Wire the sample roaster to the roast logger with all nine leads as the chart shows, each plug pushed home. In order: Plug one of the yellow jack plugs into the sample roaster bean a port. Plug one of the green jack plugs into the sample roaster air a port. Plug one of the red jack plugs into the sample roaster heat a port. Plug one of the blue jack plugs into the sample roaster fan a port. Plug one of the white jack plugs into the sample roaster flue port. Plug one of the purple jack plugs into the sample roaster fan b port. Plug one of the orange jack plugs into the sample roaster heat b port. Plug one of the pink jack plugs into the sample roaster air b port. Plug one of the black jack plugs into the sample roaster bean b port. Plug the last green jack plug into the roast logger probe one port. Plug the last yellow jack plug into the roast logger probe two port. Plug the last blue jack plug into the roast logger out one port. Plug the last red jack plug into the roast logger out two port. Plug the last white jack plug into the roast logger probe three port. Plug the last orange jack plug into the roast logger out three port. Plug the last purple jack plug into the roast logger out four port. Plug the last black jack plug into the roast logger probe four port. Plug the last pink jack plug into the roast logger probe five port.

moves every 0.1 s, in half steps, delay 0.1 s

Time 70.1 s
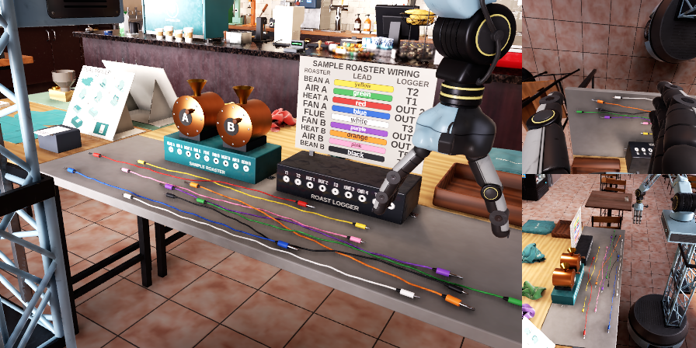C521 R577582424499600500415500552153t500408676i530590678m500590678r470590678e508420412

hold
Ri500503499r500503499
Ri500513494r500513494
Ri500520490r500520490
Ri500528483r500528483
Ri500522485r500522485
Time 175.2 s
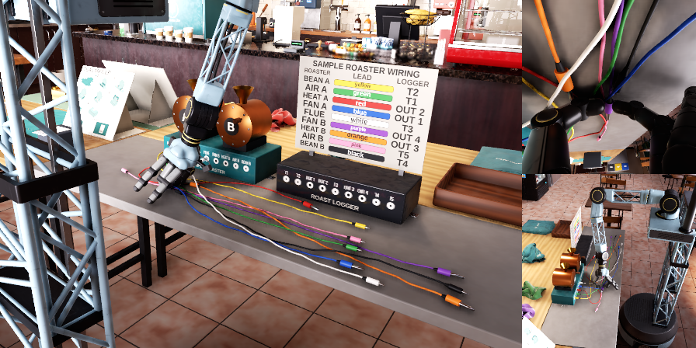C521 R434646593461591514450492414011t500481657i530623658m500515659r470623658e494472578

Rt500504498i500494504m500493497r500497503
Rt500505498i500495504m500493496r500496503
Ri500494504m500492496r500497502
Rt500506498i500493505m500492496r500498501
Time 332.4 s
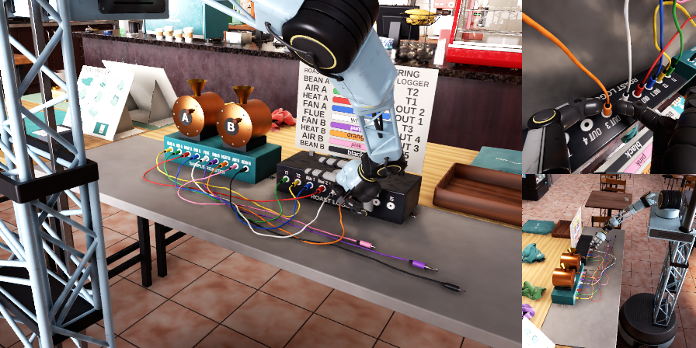C521 R564636555482571568431442543019t500478658i530625657m500520660r470624658e528510436

R504464435497508498500r500502498
R518474427494524494500
R529486429491538492500
R531492432489548491500
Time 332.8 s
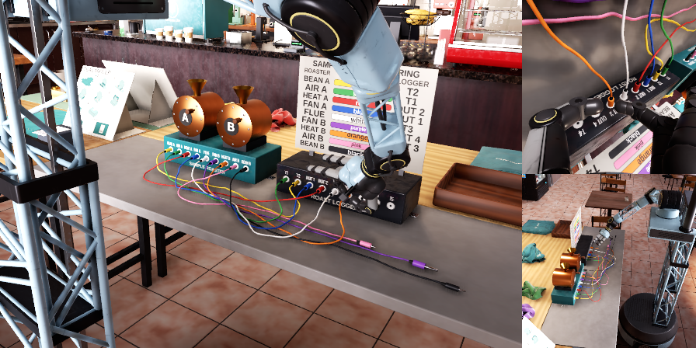C521 R566630544488573567433444549017t500479658i530625657m500519660r470623659e527501425

R530492439487550490500
R525494443485552491500
R524496449484552492500
R524498452484552492500
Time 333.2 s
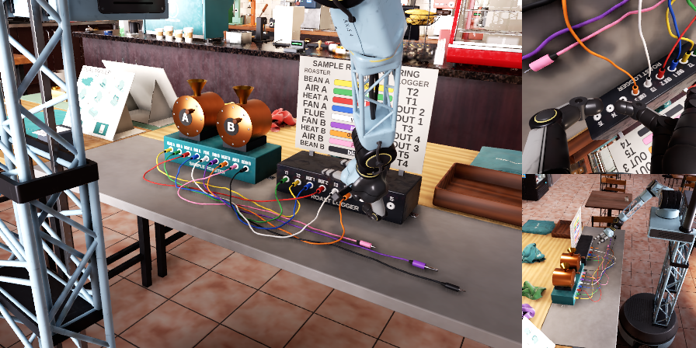C521 R572629531514578560451453573017t500479658i530625657m500519660r470623659e531483424

R524498452482552494500
R523498453481554496500
R525500454479554499500e532436629
R526502457478554501500
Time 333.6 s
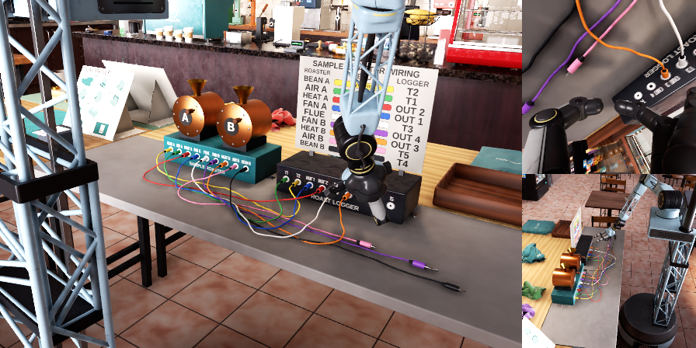C521 R577628520536583542480463591017t500479658i530625657m500519660r470623659e539465443

R527502455480552502500
R527502455480552502500
R527506451480554507500e508470623
R531506448481554508500e503476628
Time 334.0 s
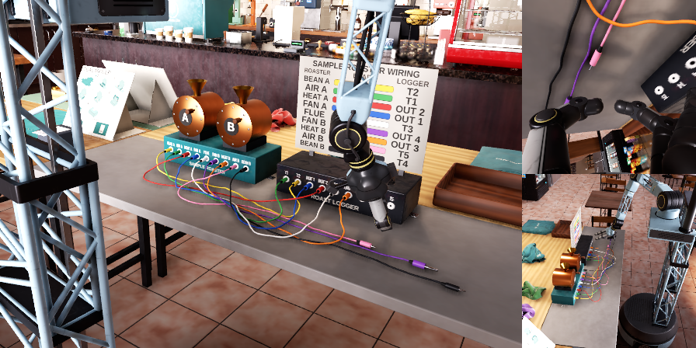C521 R583629509546587517515474595017t500479658i530625657m500519660r470623659e543457465

R532506447483552509500e498482625
R532510447485546510500e494492620
R530508453488540509500e490496606
R526506460490530508500e491504585
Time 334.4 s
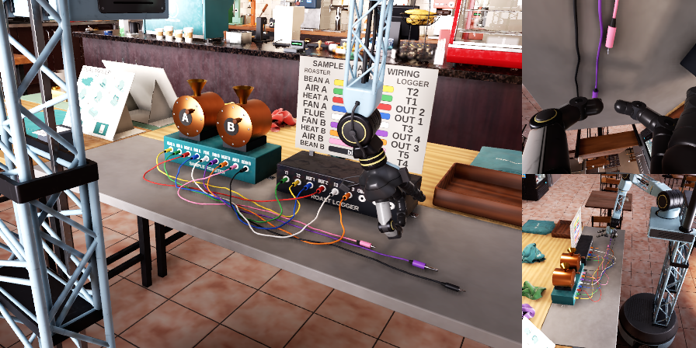C521 R589630497542590492548485586017t500479658i530625657m500519660r470623659e543454486

R515504474494518506500e492504565
R508502491e495506539
Re498504520
hold
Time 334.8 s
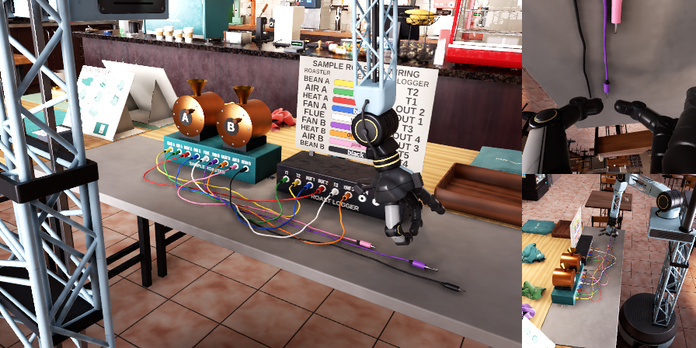C521 R593631491537591482561491579017t500479658i530625657m500519660r470623659e542454497

hold
hold
R505522496498498499500
R511544493498494499500
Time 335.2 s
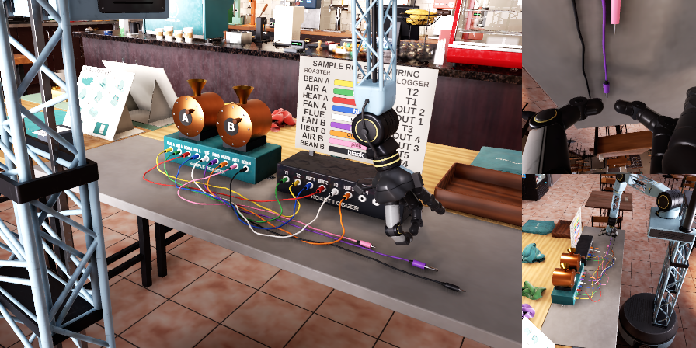C521 R593631491537591482561491579017t500479658i530625657m500519660r470623659e542455498

R514566488
R519564488500494500500e505566484
R512554491
R509534493
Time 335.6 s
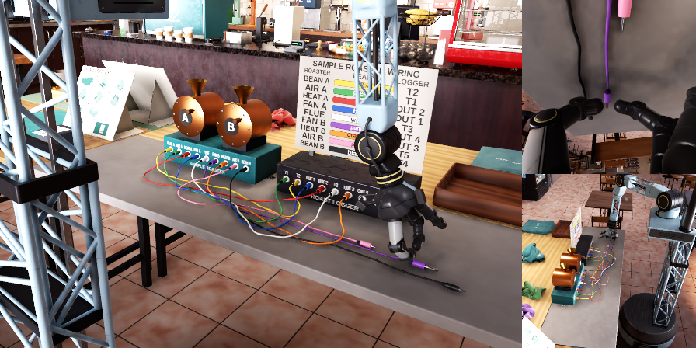C521 R596642489538591482558492581017t500479658i530625657m500519660r470623659e542466497

R504516498
hold
hold
hold
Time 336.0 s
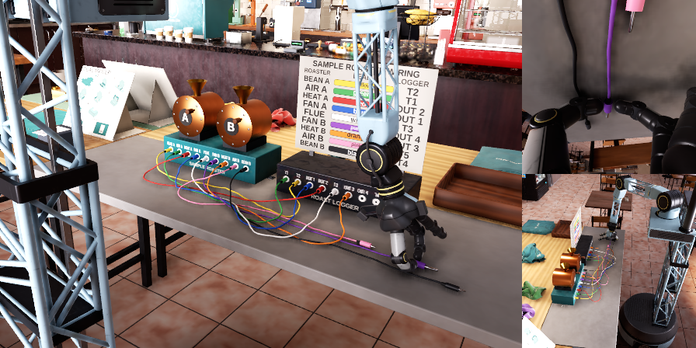C521 R597647488538591483557492582017t500479658i530625657m500519660r470623659e542471497

hold
Rt500501500m500499500r500502498
Rt500505500m500495500
hold
Rm500495500
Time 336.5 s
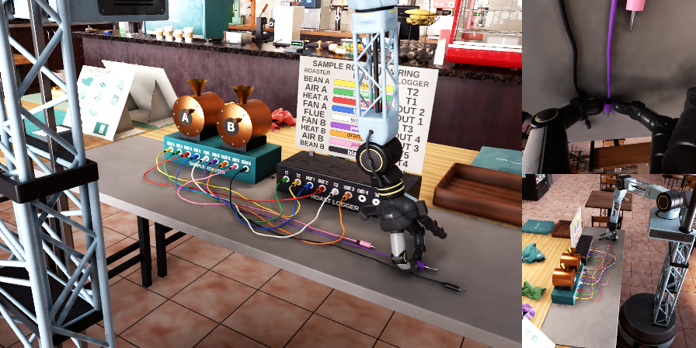C521 R597646488538591483557492582012t500481658i530625657m500516660r470622659e542471496

Rt500504500m500495500
Rt500499500m500499500
Rt500501498i500497503m500496497r500501499
Ri500494505r500499500
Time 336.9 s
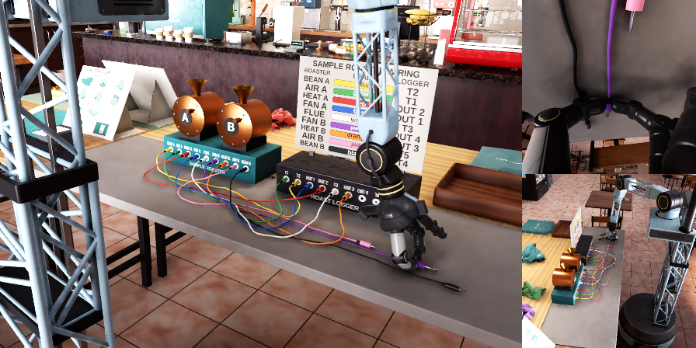C521 R597646488538591483557491582008t500483658i530625657m500514660r470622660e542471496

Rt500503498i500494505m500495498r500499501
Rt500504498m500495498r500499501
Ri500493505m500494498r500499500
Rt500505498i500492506m500493497r500496503
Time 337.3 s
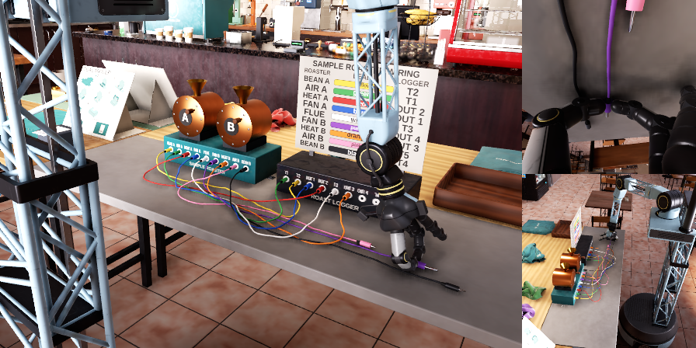C521 R597646488538591483557492582007t500483657i530619662m500513660r470619662e542471496

Ri500492506r500494505
Rt500506498i500492505m500492496r500492506
Rt500506497i500492505m500491495r500492505
Rt500507497i500492505m500490495r500495503
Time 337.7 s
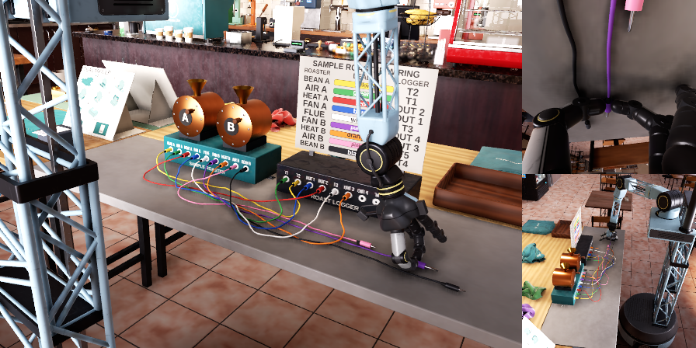C521 R597646488538591483557491582007t500483658i530613666m500513660r470611668e543471496

R500494500t500507496i500492505m500489494r500497501
R500480500t500508496i500492505m500488494r500497501e499482509
R500458500i500494504m500487493
R498436499t500509495i500497502m500486492r500498501e498436508
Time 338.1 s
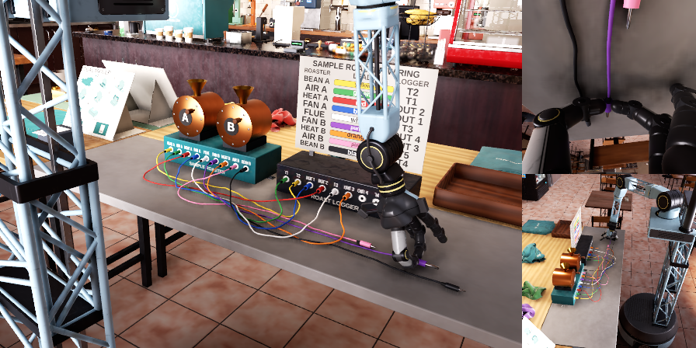C521 R597645488538591483557491582007t500483658i530607670m500513660r470606670e543469495

R488432512500492500500t500507496i500495503m500488494r500495503e501432479
R472444532504476498500t500508495i500494503m500487493r500493504e504442439
R460460548509462496500t500510494i500494503m500484491r500493504
R457468553515454495500t500511494i500495502m500483490
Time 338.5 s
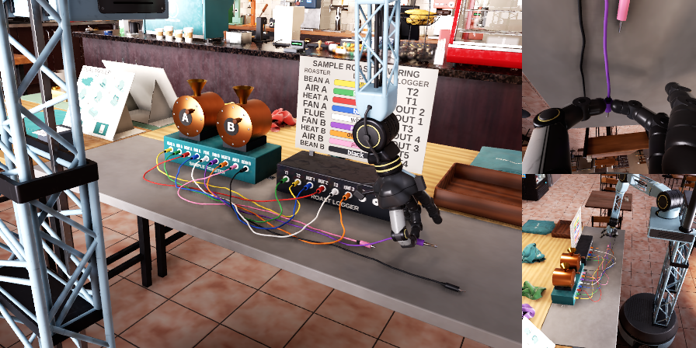C521 R594632492540591488548489587007t500483658i530601674m500513660r470600674e543457490

R458470554516448496500t500512493r500498501
R459474553518446497500i500500499m500482489r500501499
R460478551518444497500i500502499m500481489r500502499e489508363
R462482547520444498500t500513492i500503499m500480488e484518360
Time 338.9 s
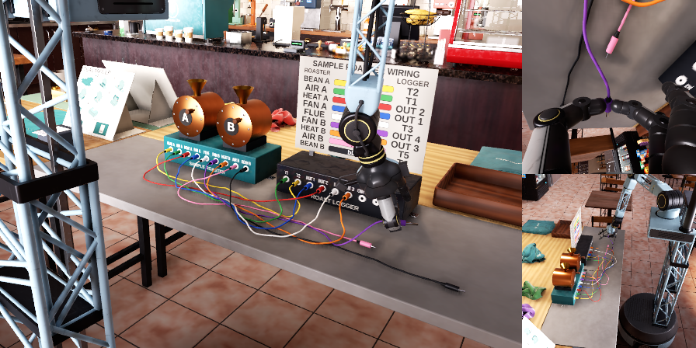C521 R585626504542590512516479597007t500483658i530597675m500513660r470598675e543452470

R463486546521442501500m500480487e479530364
R463490546521442503500t500514492i500500501m500479487
R463496546520444505500
R463500546519444507500t500515491i500498501m500478486r500498501
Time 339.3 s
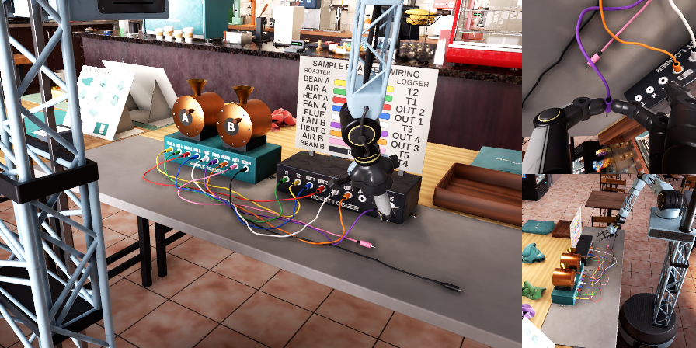C521 R577623514532587538479468592006t500483659i530600674m500513661r470599674e539456447

R467506548518444509500t500515490m500477484
R466512549518442509500
R466520552517442510500i500498501m500476484r500497501
R466528557516444512500e477618472
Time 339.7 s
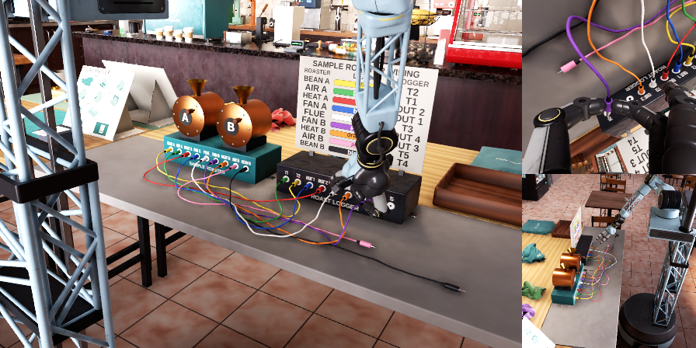C521 R570625525509583555448456573006t500484659i530598675m500513661r470598675e534470428

R473536565513448513500i500497501e488614509
R491546567510458511500
R507548558507470509500
R517534543
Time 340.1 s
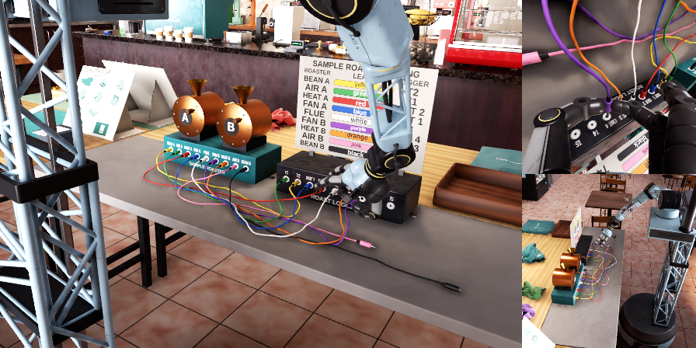C521 R566632537483578560431447549006t500484659i530595676m500513661r470595676e531492428

R513518529
R507506511r500499501
Rt500514491i500499500m500479486
Rt500510493i500498501m500484490r500497501
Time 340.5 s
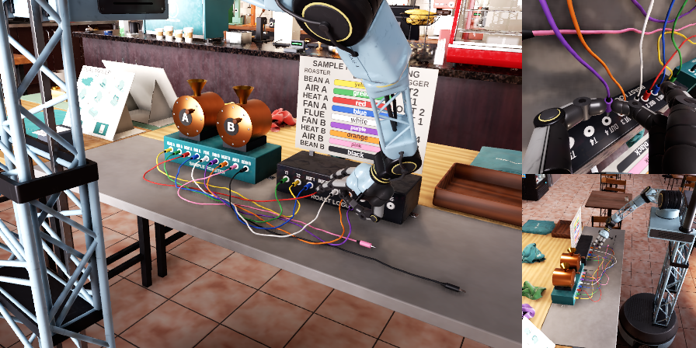C521 R568636542480577560430445546006t500484659i530595676m500513661r470595676e532500435

R500500500500500500500t500507495i500497501m500488493r500497501
Ri500499501r500499500
hold
Ri500501499r500502499
hold
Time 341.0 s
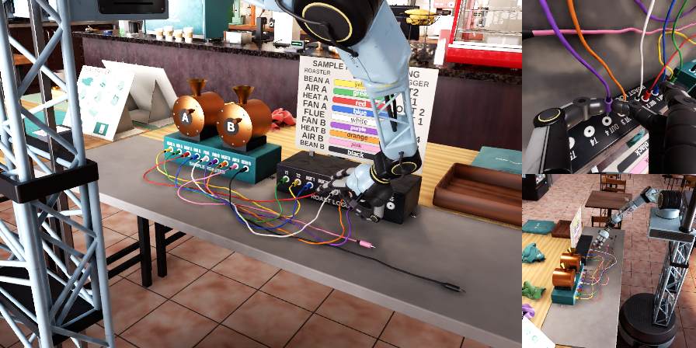C521 R568636542479577560430445546006t500483659i530593677m500513661r470593677e532500436

hold
R502498504
R508498507
R512498512
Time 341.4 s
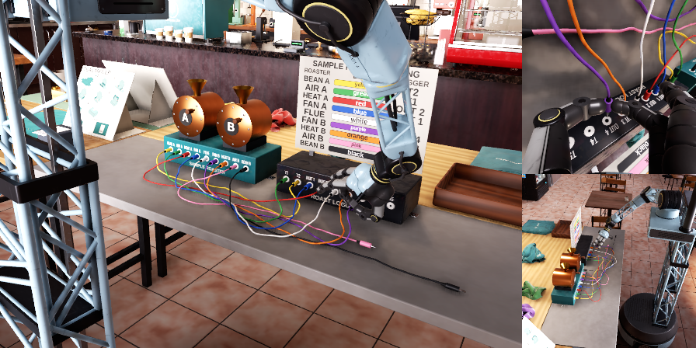C521 R568636542480577560430445546006t500483659i530593676m500513661r470594676e532500436

R511500513
R508500514
R506498513
R507498511
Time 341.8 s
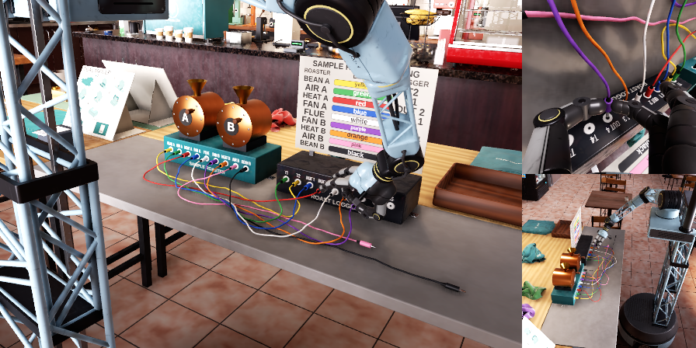C521 R570636545479577560430445546006t500483659i530593676m500513661r470594676e532501438

R509498512
R506500510
hold
hold
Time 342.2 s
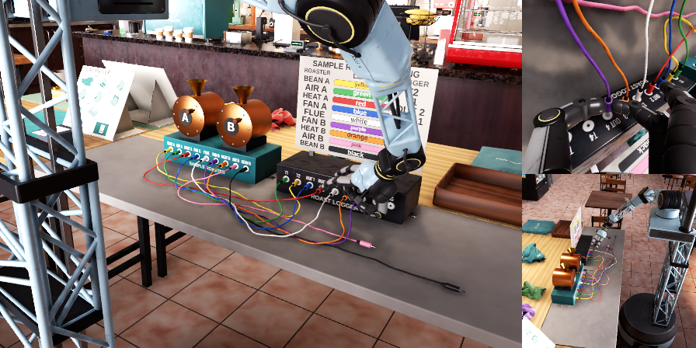C521 R571636547479577560430445546006t500483659i530593676m500513661r470594676e533501441

hold
R502500501t500508495i500501500m500487492
Rt500509495m500486492
R503500507
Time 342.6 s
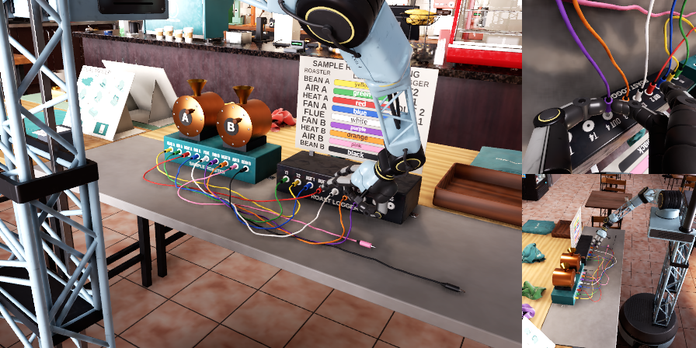C521 R572636547480577560430445546006t500483659i530594676m500513661r470594676e533501441

R507500509
R507500511
R509500512t500510494m500484491
R508498514t500512493m500482489
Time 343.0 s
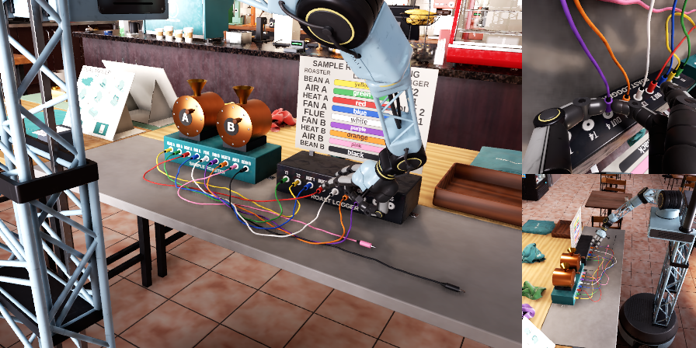C521 R573636548479577560430445546006t500483659i530594676m500513661r470594676e533502442

R508500514t500514491m500479486
R506500510t500515490m500476484
Rt500517489m500474482
Rt500519488m500472480
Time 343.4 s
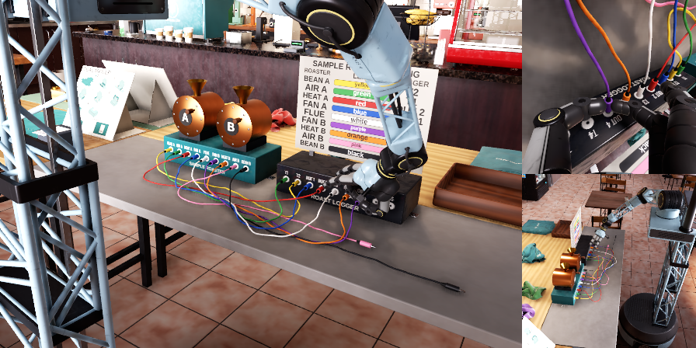C521 R573636550479577560430445546006t500483659i530594676m500513661r470594676e534502444

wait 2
R502500504t500510494m500484491
R499500502t500499500m500499500
Rm500501500
R499500502t500499500
R500500500t500498500m500502500
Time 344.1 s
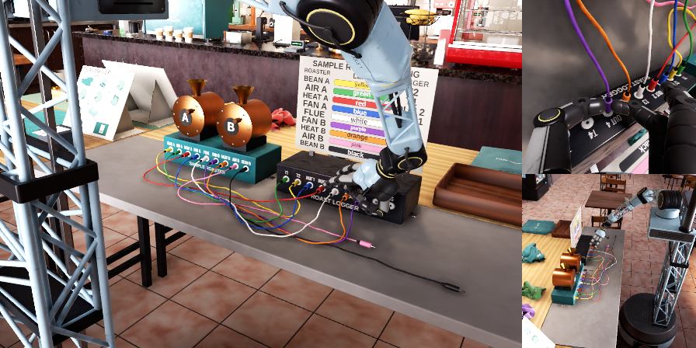C521 R573636550480577560430445546007t500483659i530594676m500513661r470594676e534502444

R497500498m500502500
R493504496504500500500t500494500i500502499m500505500r500502499
R490506494510502499500t500497500i500514493r500515492
R489508491512504500500t500498499i500520489r500520489
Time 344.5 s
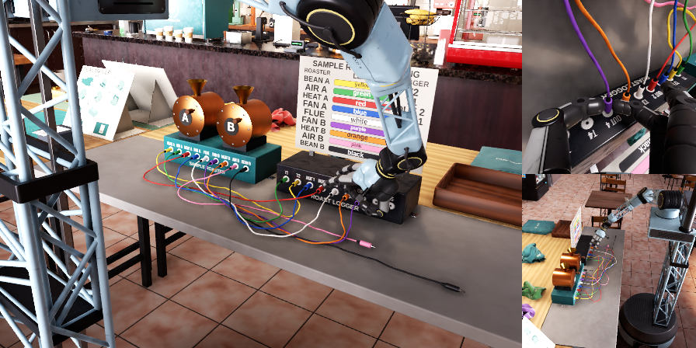C521 R573636550480577561430445545012t500481659i530595676m500516661r470594676e533503443

R491506492512504500500i500517490r500517490
R493504496507502500500i500515489r500514490
Ri500512491r500511492
Ri500509493m500500499r500509493
